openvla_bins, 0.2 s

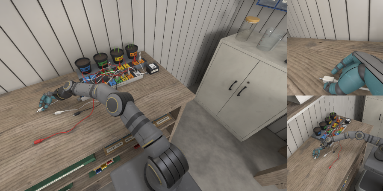R -543 62 682, -56 83 2, -73 -51 45, 14, tips 13 21 104, 13 58 105, 6 36 63. Base. Head -30 49. Camera 570, 0 -66 -75

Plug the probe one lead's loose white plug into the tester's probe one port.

128 129 129 128 128 128 44 128 128 128 128 128 128 128 128 128 128 128 128 128 128
